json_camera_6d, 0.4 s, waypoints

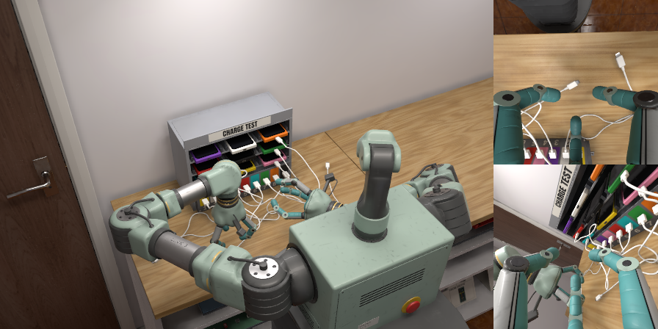R 95 80 1552, -86 -30 40, 4 76 65, 51, tips 0 -38 147, 27 16 147, -27 16 147. L -46 209 1564, 3 75 66, -59 55 -59, 51, tips 0 36 138, 28 -16 133, -28 -16 133. Base. Camera 1253, -3 -75 -66
{"right": {"position": [0.095, 0.080, 1.552], "rotation": [0.503, -0.580, 0.641, 0.038, 0.755, 0.654], "gripper": 0.051, "thumb": [0.000, -0.038, 0.147], "index": [0.027, 0.016, 0.147], "middle": [-0.027, 0.016, 0.147]}, "left": {"position": [-0.046, 0.209, 1.564], "rotation": [0.804, 0.374, -0.463, -0.594, 0.547, -0.590], "gripper": 0.051, "thumb": [0.000, 0.036, 0.138], "index": [0.028, -0.016, 0.133], "middle": [-0.028, -0.016, 0.133]}, "base": [0.000, 0.000, 0.000]}

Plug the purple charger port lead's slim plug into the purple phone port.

{"right": {"position": [0.095, 0.080, 1.552], "rotation": [0.503, -0.580, 0.641, 0.038, 0.755, 0.654], "gripper": 0.041, "thumb": [0.000, -0.030, 0.146], "index": [0.022, 0.013, 0.146], "middle": [-0.022, 0.013, 0.145]}, "left": {"position": [-0.045, 0.219, 1.573], "rotation": [0.804, 0.373, -0.462, -0.593, 0.548, -0.590], "gripper": 0.045, "thumb": [0.000, 0.030, 0.133], "index": [0.025, -0.014, 0.132], "middle": [-0.025, -0.015, 0.132]}, "base": [0.000, 0.000, 0.000]}
